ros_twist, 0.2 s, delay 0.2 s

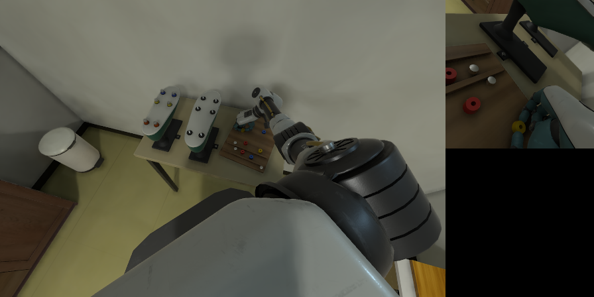R 436 -416 8, 0 0 -100, 57 82 0, 6, tips 18 31 106, 18 61 108, 7 44 68, -9 40 60, -21 40 55. Base. Head -33 61. Camera 47 -41 785, 40 -26 -88, -54 -84 0

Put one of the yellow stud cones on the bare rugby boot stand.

twist: {linear: {x: 0.015, y: 0.023, z: 0.116}, angular: {x: 0.00, y: 0.00, z: 0.00}}
gripper: {position: 0.003}
thumb: {thumb_x: 0.000, thumb_y: -0.005, thumb_z: 0.000}
index: {index_x: 0.000, index_y: 0.000, index_z: 0.000}
middle: {middle_x: 0.000, middle_y: 0.005, middle_z: 0.001}
ring: {ring_x: -0.004, ring_y: 0.009, ring_z: 0.003}
little: {little_x: 0.000, little_y: 0.000, little_z: 0.000}
cmd_vel: {linear: {x: 0.000, y: 0.000}, angular: {z: 0.00}}
head: {pan: 0.00, tilt: 0.00}
